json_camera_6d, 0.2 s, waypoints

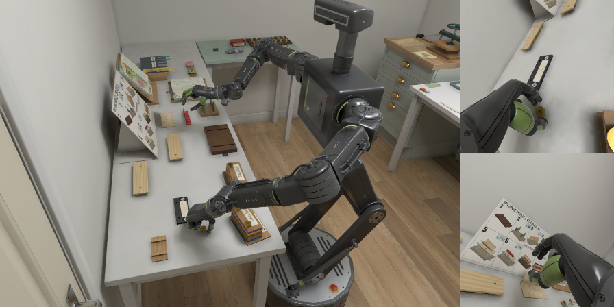R -190 -221 1546, -67 56 49, -74 -59 -34, 31, tips 15 24 124, 23 70 125, 6 70 125, -10 40 66, -21 40 59. L -96 257 1183, 0 81 59, 89 27 -37, 36, tips 15 -21 125, 24 -72 126, 7 -72 125, -10 -40 66, -22 -39 59. Base. Camera 927, 1 -80 -60
{"right": {"position": [-0.190, -0.221, 1.546], "rotation": [-0.094, 0.587, -0.804, -0.735, -0.585, -0.342], "gripper": 0.031, "thumb": [0.015, 0.024, 0.124], "index": [0.023, 0.070, 0.125], "middle": [0.006, 0.070, 0.125], "ring": [-0.010, 0.040, 0.066], "little": [-0.021, 0.040, 0.059]}, "left": {"position": [-0.096, 0.257, 1.183], "rotation": [0.463, -0.524, 0.714, 0.886, 0.273, -0.374], "gripper": 0.036, "thumb": [0.015, -0.021, 0.125], "index": [0.024, -0.072, 0.126], "middle": [0.007, -0.072, 0.125], "ring": [-0.010, -0.040, 0.066], "little": [-0.022, -0.039, 0.059]}, "base": [0.000, 0.000, 0.000]}

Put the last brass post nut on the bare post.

{"right": {"position": [-0.191, -0.220, 1.546], "rotation": [-0.094, 0.588, -0.804, -0.735, -0.585, -0.342], "gripper": 0.031, "thumb": [0.015, 0.023, 0.124], "index": [0.023, 0.070, 0.125], "middle": [0.006, 0.070, 0.125], "ring": [-0.010, 0.040, 0.065], "little": [-0.021, 0.040, 0.059]}, "left": {"position": [-0.096, 0.259, 1.184], "rotation": [0.464, -0.524, 0.714, 0.886, 0.270, -0.377], "gripper": 0.036, "thumb": [0.015, -0.021, 0.125], "index": [0.024, -0.073, 0.126], "middle": [0.007, -0.072, 0.126], "ring": [-0.010, -0.040, 0.066], "little": [-0.021, -0.039, 0.060]}, "base": [0.000, 0.000, 0.000]}
